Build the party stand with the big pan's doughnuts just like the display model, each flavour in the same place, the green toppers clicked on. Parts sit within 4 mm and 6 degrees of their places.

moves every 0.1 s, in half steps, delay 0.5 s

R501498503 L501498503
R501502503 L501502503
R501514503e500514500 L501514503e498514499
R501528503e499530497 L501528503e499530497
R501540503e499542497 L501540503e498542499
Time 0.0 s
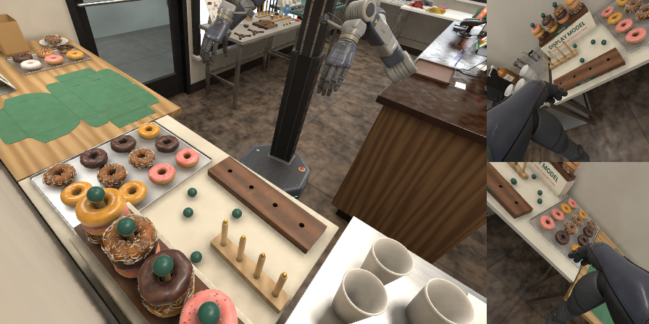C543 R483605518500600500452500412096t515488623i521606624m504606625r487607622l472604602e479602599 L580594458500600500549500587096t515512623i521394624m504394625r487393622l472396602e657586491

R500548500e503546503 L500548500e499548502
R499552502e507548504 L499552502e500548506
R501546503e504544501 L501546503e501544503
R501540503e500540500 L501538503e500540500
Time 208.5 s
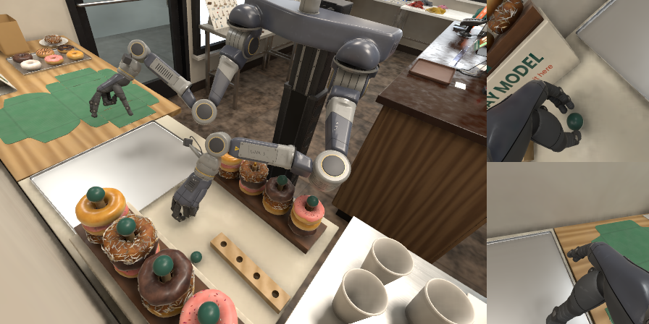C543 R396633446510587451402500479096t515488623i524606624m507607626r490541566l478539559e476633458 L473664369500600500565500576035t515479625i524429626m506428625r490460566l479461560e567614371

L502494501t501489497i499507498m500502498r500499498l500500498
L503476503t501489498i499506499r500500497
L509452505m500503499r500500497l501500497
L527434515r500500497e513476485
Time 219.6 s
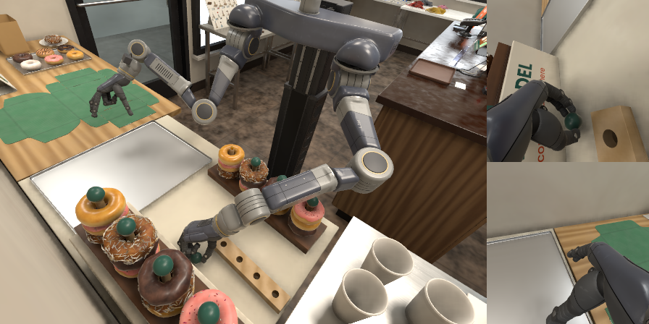C543 R396633446510587451402500479096t515488623i524606624m507607626r490541566l478539559e476632458 L484665334487593465594500465026t515476625i524436626m506435626r490460566l479461559e587604364

L520436576500486500500t502491498i499507498r500500497l500499498e533438490
L522446587500484500500t502490497m500503499e525448493
L522454595500482500500t502489497r500499498l500499498
L522458595500480500500r499499498
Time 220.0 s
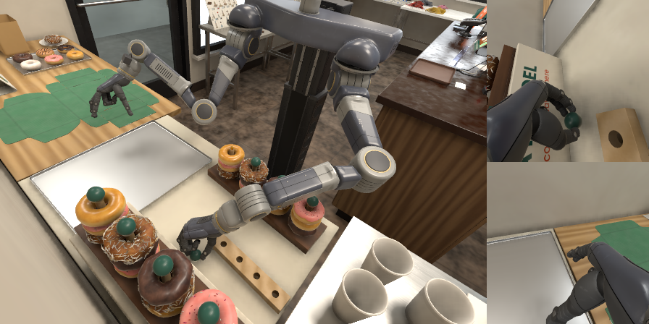C543 R396633446510587451402500479096t515488623i524606624m507607626r490541566l478539559e476632458 L484661335487593465594500466025t514475625i524436626m506435625r490460563l479461556e588601363

L522460595502480501500t501490498i498508498l500499498
L521462597502482501500r500499498
L521462597501482498500e472482495
L521462597501480498500e458478495
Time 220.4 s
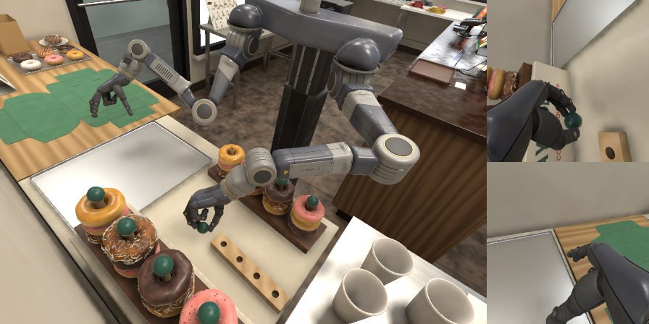C543 R396633446510587451402500479096t515488623i524606624m507607626r490541566l478539559e476632458 L488647350490592463597500476024t515474625i524436626m506435625r491460559l479460554e595590361

L521464597501480498500r499499499l500499500e442482498
L521464599500482500500e429480500
L521464599500482500500e417476505
L522464595503482499500e407474514
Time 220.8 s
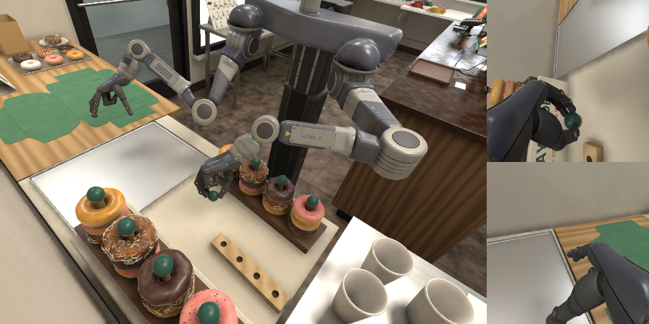C543 R396633446510587451402500479096t515488623i524606624m507607626r490541566l478539559e476632458 L493639370495592462599501489024t514474624i524436626m506435625r490459557l479459551e595586361

L520466588503486499500
L517472579501488498500
L513478559501492498500
L511486539501494498500
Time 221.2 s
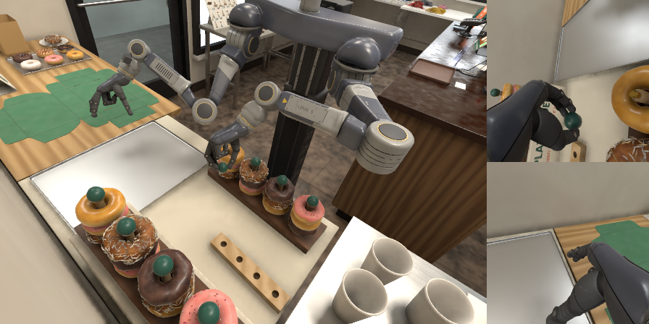C543 R396633446510587451402500479096t515488623i524606624m507607626r490541566l478539559e476632458 L497631391500592462600501503024t514474624i524436626m506435625r490458556l478458551e583581360

L507492519
hold
hold
L502500501
